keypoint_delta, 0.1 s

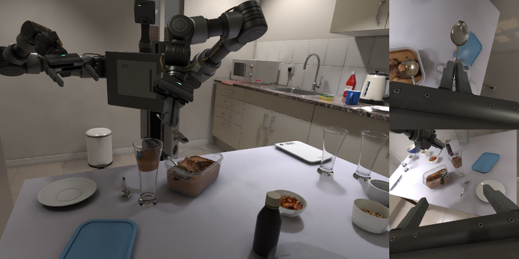R -382 93 797, 72 49 -50, -62 11 -78, 110. L -57 166 602, -3 79 -62, -79 -40 -47, 7. Camera 404, 2 29 96, 100 -6 0

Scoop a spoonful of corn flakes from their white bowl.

R532527463499502500500498499 L560530504485492495470492490
